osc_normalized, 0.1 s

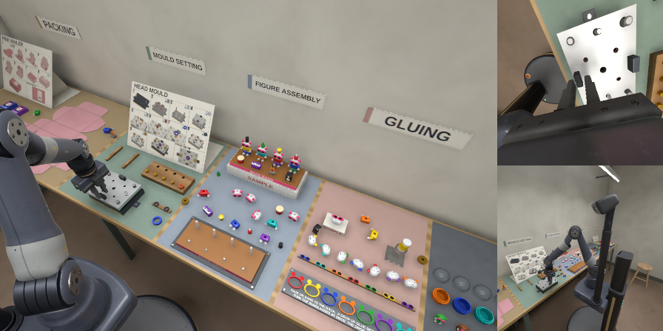R 383 245 884, 1 0 -100, 100 -4 1, 20. Base. Camera 48 -525 1736, 61 29 -74, 43 -90 0

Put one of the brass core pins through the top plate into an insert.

[0.073, -0.014, 0.023, 0.006, -0.002, -0.115, 0.64, 0.000, 0.000, 0.000]
